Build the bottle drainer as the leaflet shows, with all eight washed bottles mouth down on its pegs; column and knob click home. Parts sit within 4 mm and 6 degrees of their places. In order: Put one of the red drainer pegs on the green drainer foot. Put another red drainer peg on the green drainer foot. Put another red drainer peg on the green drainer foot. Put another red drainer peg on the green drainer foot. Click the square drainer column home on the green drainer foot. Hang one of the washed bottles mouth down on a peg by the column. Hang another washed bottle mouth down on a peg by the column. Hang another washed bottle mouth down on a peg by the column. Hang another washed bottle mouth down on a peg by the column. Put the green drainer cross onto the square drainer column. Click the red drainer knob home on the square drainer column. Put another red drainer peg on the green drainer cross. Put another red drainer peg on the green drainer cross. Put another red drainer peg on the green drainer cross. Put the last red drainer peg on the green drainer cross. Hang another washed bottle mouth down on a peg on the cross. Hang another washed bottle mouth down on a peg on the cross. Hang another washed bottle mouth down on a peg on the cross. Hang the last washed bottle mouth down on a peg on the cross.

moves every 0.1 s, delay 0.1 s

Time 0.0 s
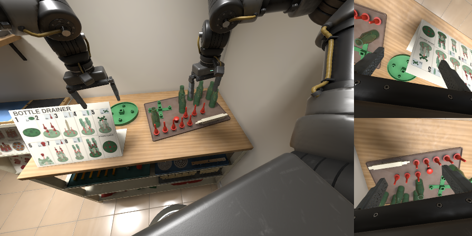C548 R528584357500600500408500461110e584503333 L426582339500600500408500461110e405504280 E477548

hold
R500497500 L500497500
R500490500e500491500 L500490500e500491500
R500482500e500482500 L500482500e500482500
R500475499e500476499 L500475499e500476499
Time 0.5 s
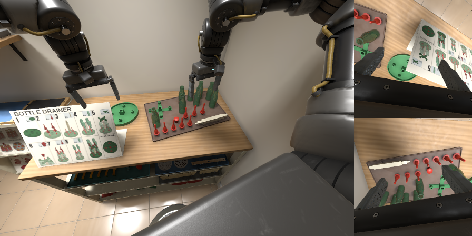C548 R528583357500600500408500461110e584503332 L426581339500600500408500461110e406504280 E477548

R500474499e500477499 L500474498e501476499
R500475499e500477499 L500475499e501477499
R500478500e500478500 L500478500e500479500
R500484500e500481502 L500484501e498481501
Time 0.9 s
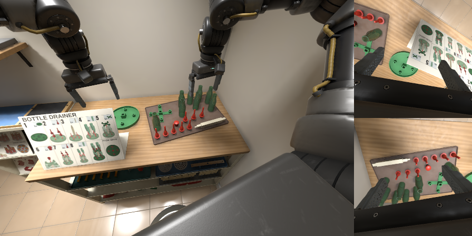C548 R528582357500600500408500461110e584502332 L426580339500600500408500461110e406504280 E477548

Re500489503 Le498489502
hold
R500500500
hold
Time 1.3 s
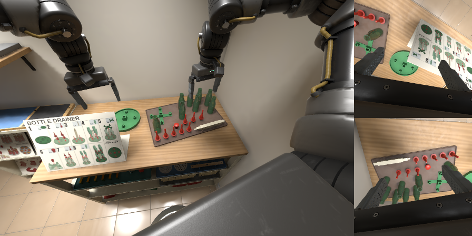C548 R528584357500600500408500461110e584503333 L426582339500600500408500461110e405505280 E477548

hold
L500499499
B500500505
R500500500 B500500515
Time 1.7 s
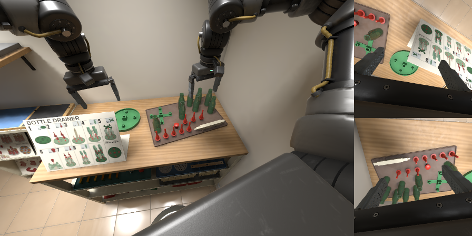C548 R528584357500600500408500461110e584503333 L426582339500600500408500461110e405505280 E477548

B500500527
R497500500 L497500499 B500500537
B500500546
B500500556
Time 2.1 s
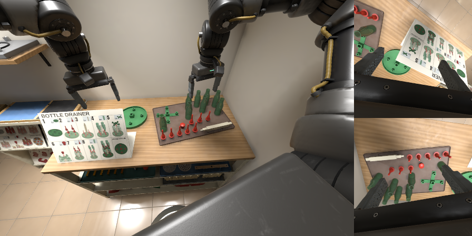C548 R528584357500600500408500461110e583503333 L426582339500600500408500461110e405505280 E477548

B500500564
R499499499 L499499499 B500500570
B500500575
L499500499 B500500580
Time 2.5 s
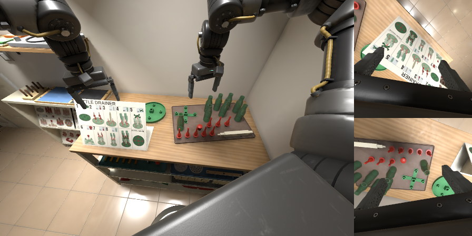C548 R527584357500600500408500461110e583503333 L426582339500600500408500461110e405504280 E477548

B500500582
B500500583
B500500582
B500500581
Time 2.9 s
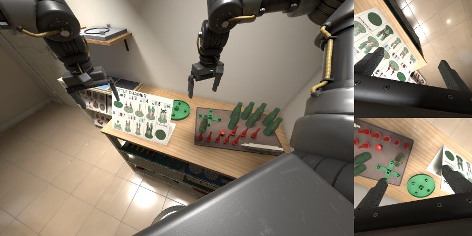C548 R528584357500600500408500461110e587503330 L426582339500600500408500461110e407505283 E477548

L501499499 B500500578
B500500572
B500500566
B500500559
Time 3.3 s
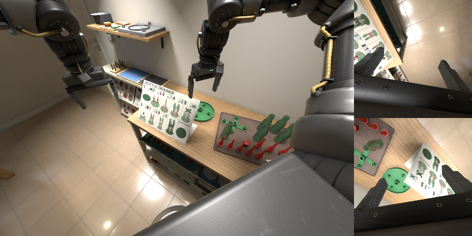C548 R528584357500600500408500461110e584503333 L426582339500600500408500461110e405505280 E477548

B500500549
L502499500 B500500540
R502500500 B500500531
R502500500 B500500520
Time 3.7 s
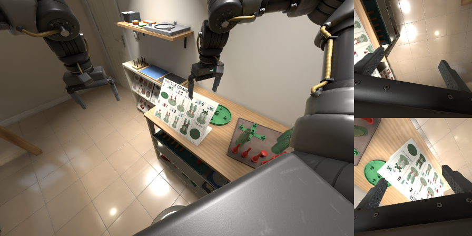C548 R528584357500600500408500461110e585503332 L426582339500600500408500461110e406505281 E477548

R502500500 L502500500
R502500500 L502500501 B507500501
B519500496
B534500494
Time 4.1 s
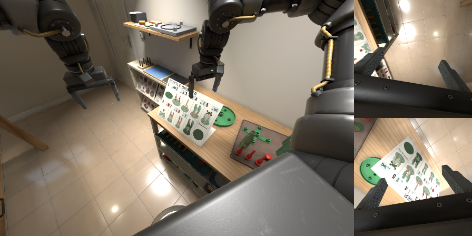C548 R528583358500600501408500461110e583503335 L426581340500600501408500461110e405505282 E477548

B545500492
B554500491
B558499489
B558499489
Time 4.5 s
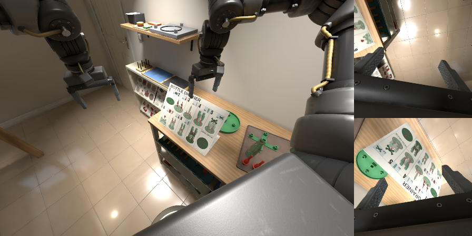C548 R528584357500600500408500461110e585503332 L426582339500600500408500461110e406505280 E477548

B552500492
B541500495
B529500495
R501498495 B515500496
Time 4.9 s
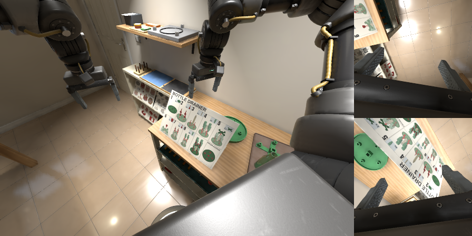C548 R528584357500600499408500461110e584503331 L426582339500600499408500461110e406504279 E477548

B505500493
B502500481
B505500466
L503500501 B508500451
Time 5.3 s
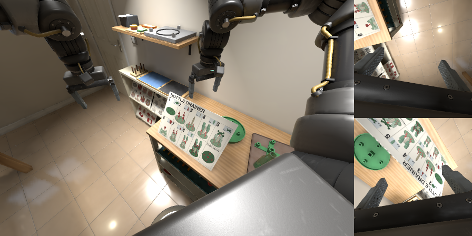C548 R528583357500600500408500461110e582503335 L426582340500600500408500461110e405505280 E477548

R502502505 L502502505 B510499439
R502502504 B511499431
L502500501 B512499427
B512499426
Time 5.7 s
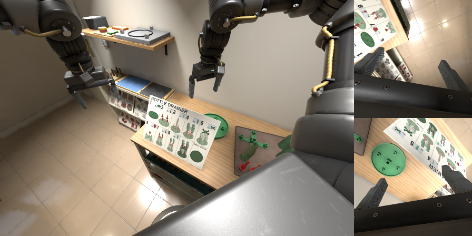C548 R529584357500600500408500461110e582503334 L427582339500600500408500461110e404505276 E477548

B512499429
B510499438
B509499448
B507500462
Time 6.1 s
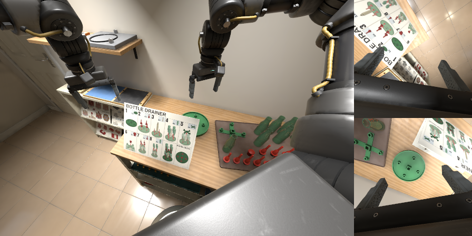C548 R528584357500600500408500461110e584503332 L427582340500600500408500461110e405505280 E477548

R498499499 L498500499 B504500477
R498499498 L497499498
R497499497 L497499496
L498499497
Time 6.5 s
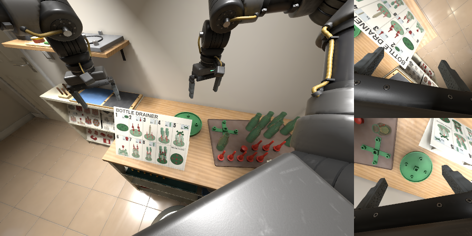C548 R528584357500600500408500461110e584503333 L426582339500600500408500460110e405505280 E477548

hold
hold
hold
hold
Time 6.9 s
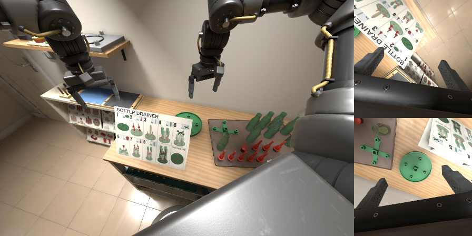C548 R528584357500600500408500461110e584503333 L426582339500600500408500461110e405505280 E477548

hold
hold
hold
E499500
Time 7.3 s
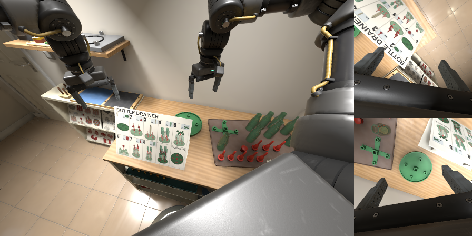C548 R528584357500600500408500461110e584503333 L426582339500600500408500461110e406505281 E477548

E486497
E459492
E426485
E402480
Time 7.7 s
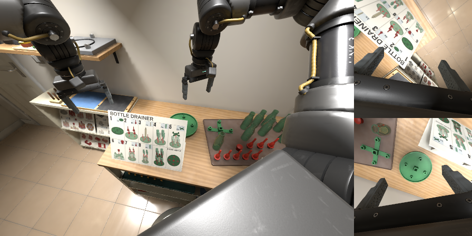C546 R511584359500600500414500449110e569504343 L412583329500600500414500449110e399505267 E469546

E396479
E412482
E444489
hold
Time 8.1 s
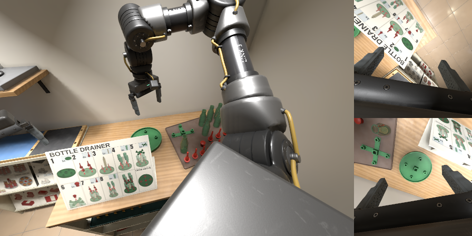C542 R461586353500600500440500420110e521505360 L381584288500600500440500420110e392507226 E447542

hold
hold
hold
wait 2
R503504499500499499460 L501498502500502501500
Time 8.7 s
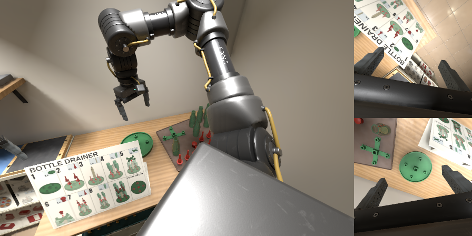C542 R456586352500600500442500418110e517506361 L379584284500600500442500418110e392507223 E445541

R508510498500497499460 L502496505501504502500
R515520496499494498460 L505494510502508503500
R522528495499491497460 L507492515503512504500
R528536494499488495460 L510492520504515506500
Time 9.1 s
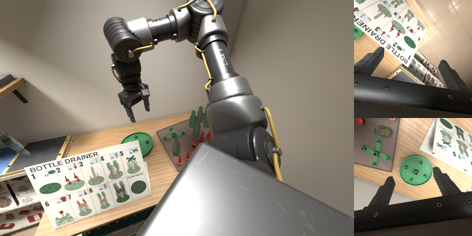C542 R462594351503600499449501414069e519509364 L381582288496600503434499425110e395505224 E445541

R532542494498486495465e505519511 L511493524505517507500
R534545492498485494500 L512497526505518507500
R534545492498485494500 L512499526505518507500
R534545492498485494500 L512501526505518507500
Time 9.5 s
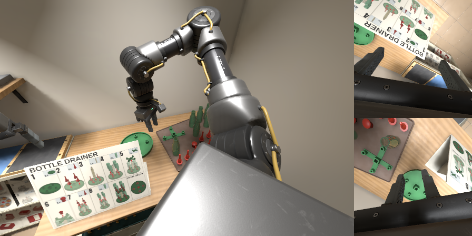C542 R477614347513599498471502404034e520518369 L386581299487598512416496446110e399504228 E445541

R534544492498486494500 L512502526505518507500
R534545492498486494500 L512504526505518507500e510499510
R533544493499486495500 L512505526505518508500
R533544493499486495500e493529508 L512507525505518508500
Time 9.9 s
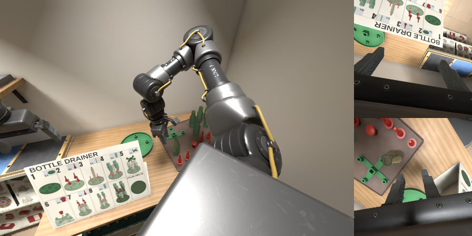C542 R489630344520598499488502401034e519530373 L390582309482596521406490466110e403504232 E445541

R531543493499487495500e493534508 L512508525505518507500
R525537494499490496500e498537508 L511510524505518507500
R519531496499493497500 L511512524505518507500
R511521498499496499500 L511514522505518507500
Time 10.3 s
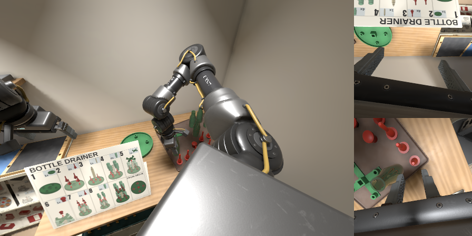C542 R500646342526597501504500400034e517544376 L395586319479592533402482490110e404506236 E445541

R506513499 L511515521505518507500
L510517520505518507500
R500501500 L509519518505518507500
L508521516505518507500
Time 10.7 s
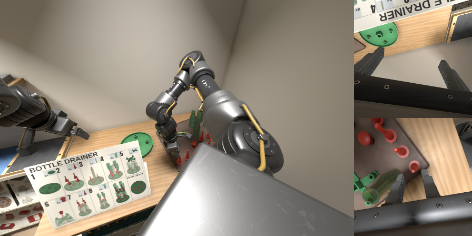C542 R501650342526597501505500400034e517547376 L399593328480588544405472514110e403511239 E445541

L507522514505518507500e495512505
L505521511504516506500
L505518508503514505500
L503513505503510504500
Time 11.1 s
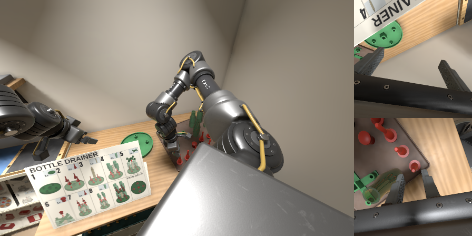C542 R501650342526597501505500400034e518547376 L402603333484583554415461535110e401516241 E445541

L501508502502506503500
L500504500501503501500
L501501500
hold
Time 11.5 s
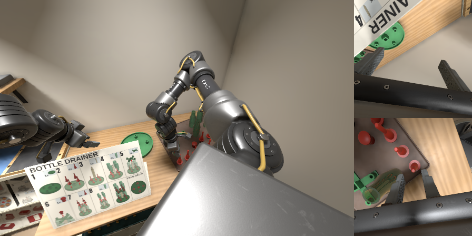C542 R501650342526597501505500400034e518547376 L402605333485582555417459538110e400518241 E445541

hold
R502504499
R503510499
R505518499
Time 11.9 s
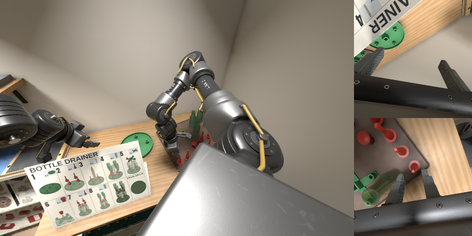C542 R502652342526597501505500400034e517549377 L402605333485582555417460538110e400518241 E445541

R507522500e502521501
R506520500e503521501
R504514500e505518501
R502506500e503510500
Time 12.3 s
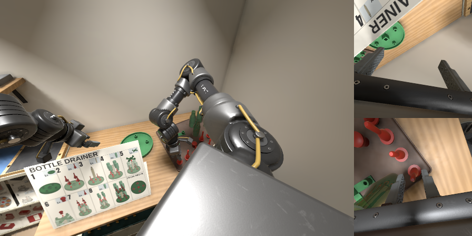C542 R504659342526597501505500400034e518557377 L402604333485582555417460538110e400518241 E445541

Re501504500
hold
R500500499500500500466
hold
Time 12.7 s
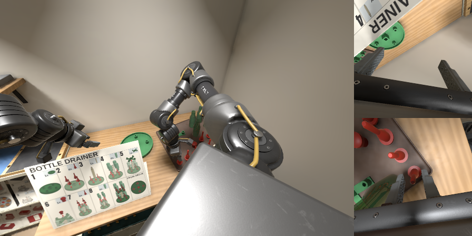C542 R504660342526597501505500400030e519557377 L402604333485582555417460538110e400518241 E445541

hold
hold
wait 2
R500499500
R500495500
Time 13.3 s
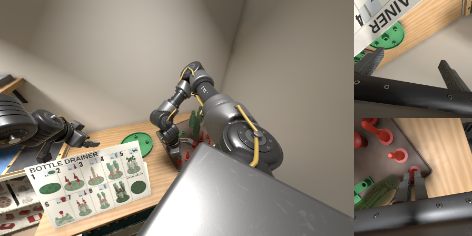C542 R504660342526597501505500400009e519557377 L402604333485582555417460538110e400518241 E445541

R500489500
R500478500
R500468499
R500458499
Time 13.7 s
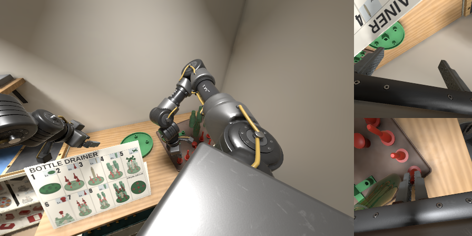C542 R504654342526597501505500400009e521552377 L402604333485582555417460538110e400518241 E445541

R499450500
R496448503e509459493
R490451506e504453490
R480460513500500499500e498461490
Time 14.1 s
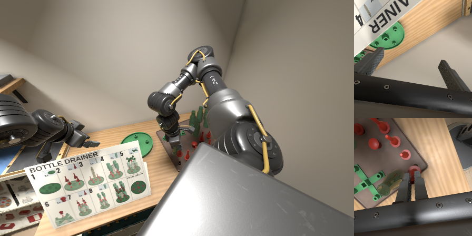C542 R503634343525597501505500400009e526535375 L402604333485582555417460538110e400518241 E445541

R469470520e490473491
R459483527e480485493
R453494532e471493494
R451502534e465500494
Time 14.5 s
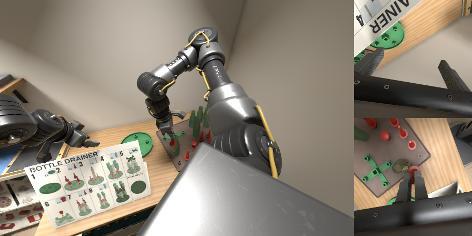C542 R487623353526596501505499400009e519528372 L402604333485582555417459538110e400518241 E445541

R450507533e462504493
R452511532e460508492
R453515531e458512491
R455521530e458517490
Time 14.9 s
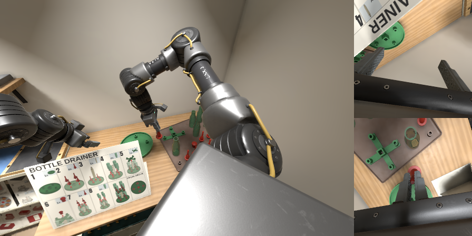C542 R467627367527596500505499400009e502530369 L402604333485582555417459538110e400518241 E445541

R457527529e456523488
R462534526e460532489
R468539522
R478540515
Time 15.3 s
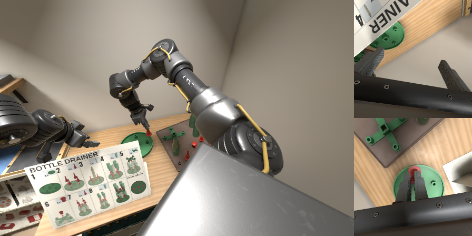C542 R453637376527596500505499400009e485542364 L402604333485582555417460538110e400518241 E445541

R486536510
R494526505
R498516501
R501507500
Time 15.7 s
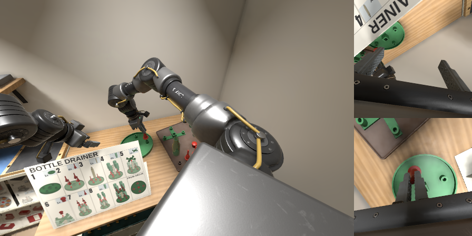C542 R448650380526596501505500400009e480551362 L402604333485582555417460538110e400518241 E445541

hold
hold
hold
R500501500
R500502501
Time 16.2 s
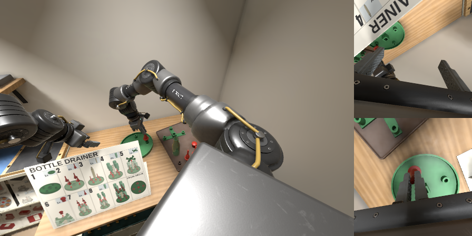C542 R448651380526597501505500400009e480552362 L402604333485582555417460538110e400518241 E445541

R501505501
R501508500
R500512500
R499513500
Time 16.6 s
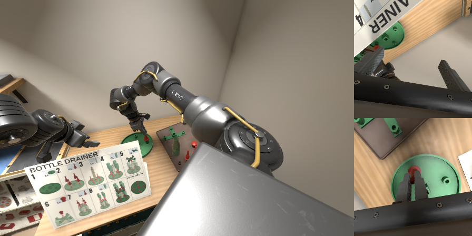C542 R448654380526597501505500400009e479554362 L402604333485582555417460538110e400518241 E445541

R500511500
R500506500e502510501
R500502500e502506501
hold
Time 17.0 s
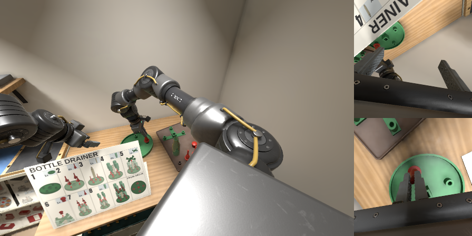C542 R448658380526597501505500400009e479558362 L402604333485582555417460538110e400518241 E445541

hold
hold
R500500500500501500526
hold
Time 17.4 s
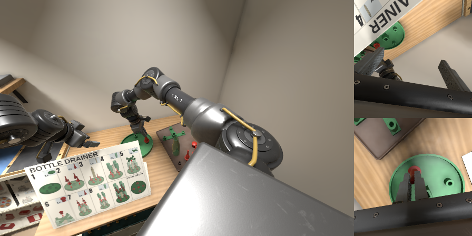C542 R448658380526597501505500400009e479558362 L402604333485582555417460538110e400518241 E445541

R500500500500500500500
hold
R500500499
hold
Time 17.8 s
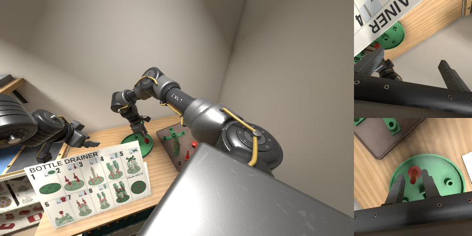C542 R448658380526597501505500400035e479558362 L402604333485582555417460538110e400518241 E445541

R500499500
R499494500
R497488500
R496476498500499501500
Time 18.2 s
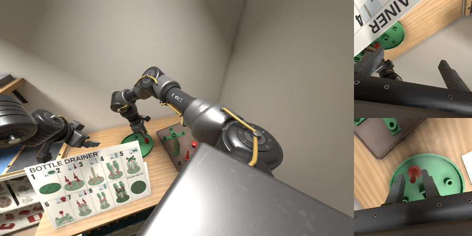C542 R447656380526597501505500400035e479557361 L402604333485582555417460538110e400518241 E445541

R499466496499498501500
R508459494498494504500
R520459491497491506500
R533464487496488507500e558466523
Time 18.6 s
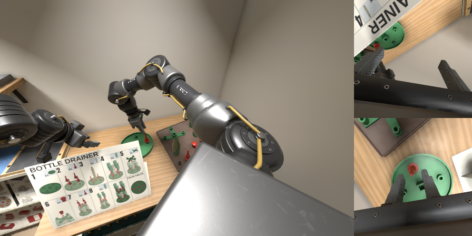C542 R451641378521598501513499401035e490545367 L402604333485582555417460538110e401518241 E445541

R544472483496487508500
R550480480495486509500
R552485479495486509500
R553491478495485509500
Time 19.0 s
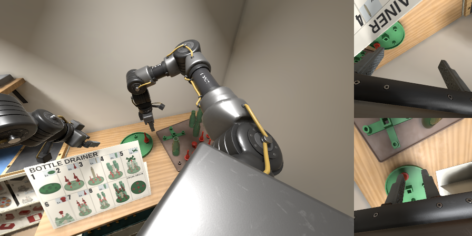C542 R469631370508600499532496405035e519537375 L402604333485582555417460538110e400518241 E445541

R554496478495485508500e575505505
R555502478495486508500
R554506478495486508500
R553511478495486509500
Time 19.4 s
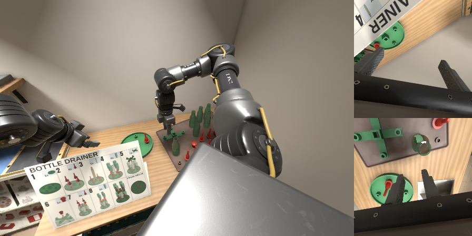C542 R494632360495600492554496416035e550543375 L402604333485582555417460538110e400518241 E445541

R551515478495486509500
R547523479495486508500
R542529481496486508500
R531533485497489507500
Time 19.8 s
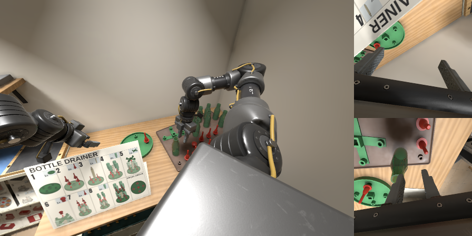C542 R511640353486598485568498427035e579558366 L402604333485582555417460538110e400518241 E445541

R521533488497492505500
R510526493498495502500
R503516497500498501500
R499507499
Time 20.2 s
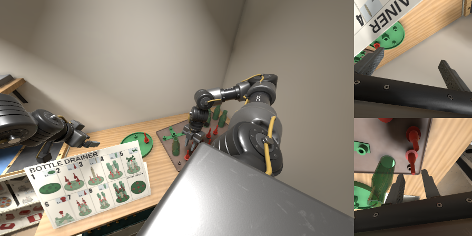C542 R517651350483597481574500433035e585563362 L402604333485582555417460538110e400518241 E445541

R500502499
hold
hold
R499504499
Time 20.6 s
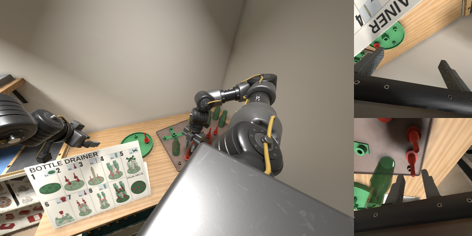C542 R517651350483597481574500433035e586563362 L402604333485582555417460538110e400518241 E445541

R498509498
R497517497
R496522496499500500500
R496519496
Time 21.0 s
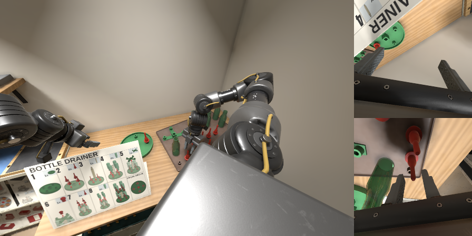C542 R515658348483597481574500433035e581562365 L402604333485582555417460538110e400518241 E445541

R498513497
R499506498
hold
hold
